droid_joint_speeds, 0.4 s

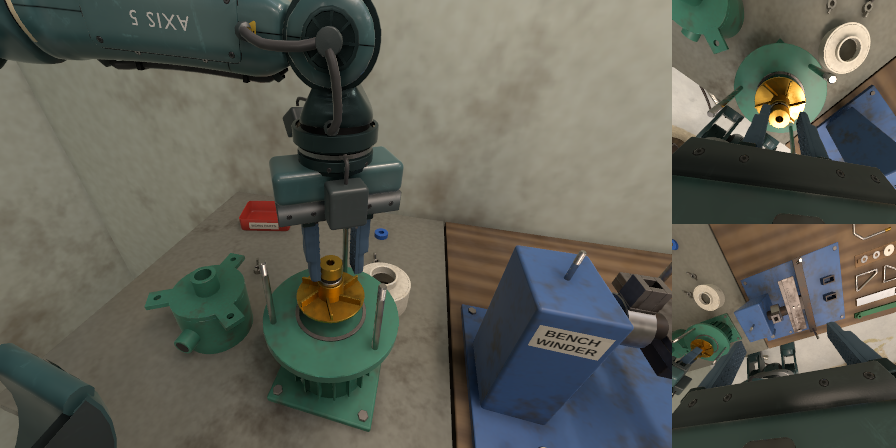R joints 152 29 -123 76 -41 107 -142, 422 -201 382, 0 0 -100, 0 -100 0, 110. L joints 135 37 -108 119 -54 84 -71, 335 119 201, 0 0 -100, 58 -81 0, 36. Torso joints 292. Base. Head 21 34. Camera 111 32 418, 77 30 -57, 36 -93 0

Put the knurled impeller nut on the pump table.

[0.00, 0.00, 0.00, 0.00, 0.00, 0.00, 0.00, 0.00, 0.02, 0.05, 0.01, 0.05, 0.00, 0.01, 0.00, 1.00, 0.000, 0.000, 0.000, 0.000, 0.00, 0.00]
